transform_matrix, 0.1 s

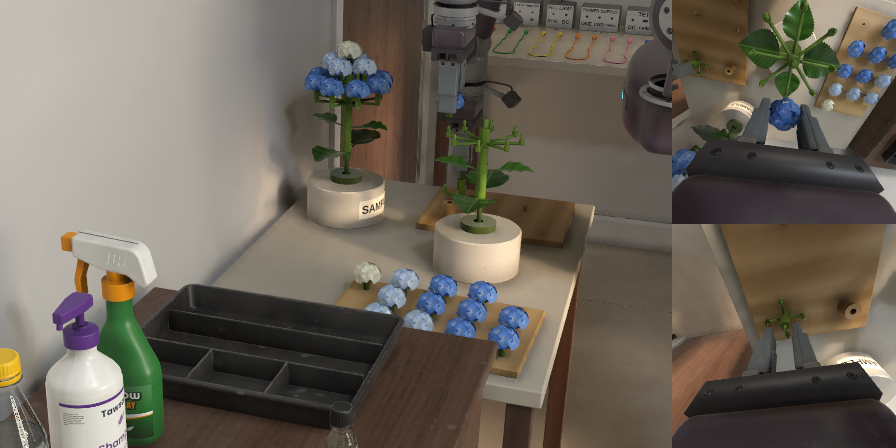R 441 -283 806, -1 0 -100, 0 100 0, 26. L 414 -3 996, 0 -2 -100, 0 100 -2, 39. Base. Camera 88 1640 1446, 28 -89 -37, -95 -30 2
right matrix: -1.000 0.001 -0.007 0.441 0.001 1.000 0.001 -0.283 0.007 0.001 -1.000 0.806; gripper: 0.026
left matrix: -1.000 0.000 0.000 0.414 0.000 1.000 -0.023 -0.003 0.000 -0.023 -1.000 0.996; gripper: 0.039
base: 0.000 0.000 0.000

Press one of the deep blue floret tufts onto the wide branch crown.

right matrix: -1.000 0.001 -0.007 0.441 0.001 1.000 0.000 -0.283 0.007 0.000 -1.000 0.806
left matrix: -1.000 0.000 0.002 0.415 0.000 1.000 -0.030 -0.002 -0.002 -0.030 -1.000 0.985; gripper: 0.000
